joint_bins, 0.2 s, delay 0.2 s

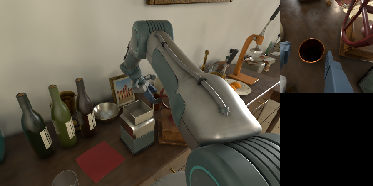R joints -24 72 58 -34 69 -48, 683 144 73, -1 -57 -82, -100 1 0, 90. Torso joints 361. Camera -95 128 616, 84 11 -53, 14 -99 2

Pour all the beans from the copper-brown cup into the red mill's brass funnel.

129 130 126 127 127 127 255 128
